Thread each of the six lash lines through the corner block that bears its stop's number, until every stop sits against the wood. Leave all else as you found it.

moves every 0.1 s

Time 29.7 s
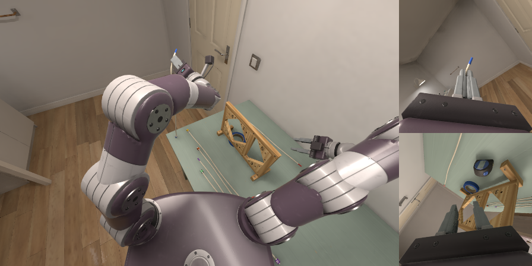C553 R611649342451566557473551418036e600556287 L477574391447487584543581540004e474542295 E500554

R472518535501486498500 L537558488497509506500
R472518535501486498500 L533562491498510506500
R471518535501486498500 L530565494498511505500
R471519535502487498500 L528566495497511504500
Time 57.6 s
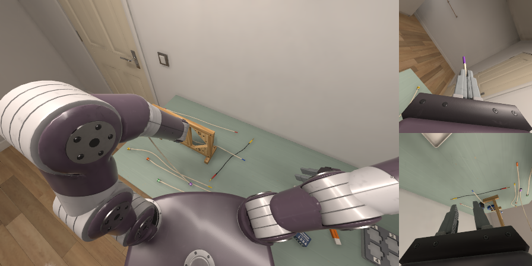C553 R610655307461576551421500439036e599551271 L428587340409507541522425562004e460533277 E500554

L483428522524505513500
R498499501500499500500 L480430524523507513500
R491501507501496501500 L475439529519511513500
R484503514502491502500 L471452534514515514500
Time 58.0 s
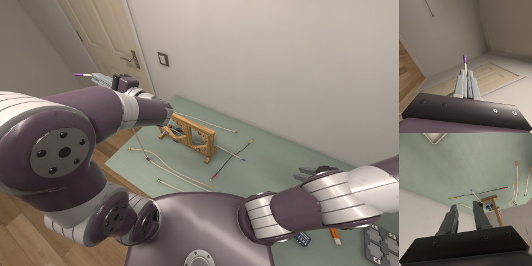C553 R607656309458575550424500435036e599551273 L419560352416478549542416535004e455531271 E500554

R475504521503486502500 L468473537506519513500
R469504526503483503500 L467492536499520510500
R466504529504482503500 L468506530494520507500
R465505529505482503500 L471513522493520504500
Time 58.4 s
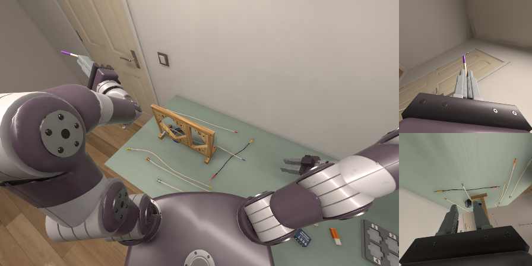C553 R595658320443571541442501419036e600554282 L406558366436469570560423522004e451531272 E500554

R464505527505483503500 L476512513495520503500
R464504526505483502500 L482507506498520502500
R465504526505483502500 L491501501501521501500
R464504526506483502500 L500496498503523500500
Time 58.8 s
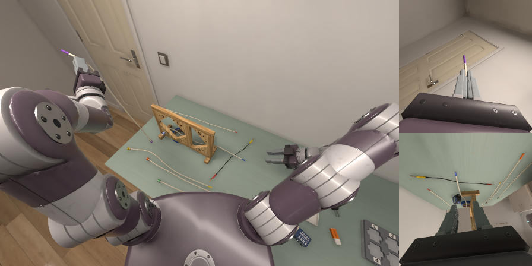C553 R581661332432567530464505407036e597558295 L401560368460469586566425504004e447532273 E500554

R464504526506484501500 L510493494503526500500
R464505525506484501500 L519492491503528499500
R464505524507484501500 L527496487501531498500
R464505523507484501500 L533500483499534497500
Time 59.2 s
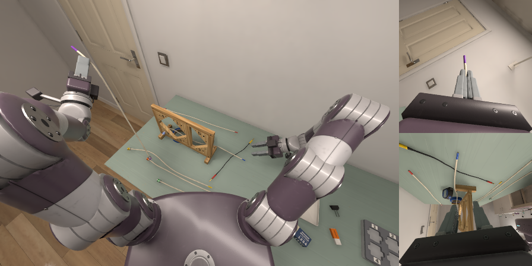C553 R566663342425564518487513402036e591563308 L410558364496467594560424476004e445532270 E500554

R464505523507485500500 L538507478495535495500
R464505523507485500500 L542513473492535495500
R464504523507486500500 L544519468490535497500
R463504523507486500500 L545526464488535499500
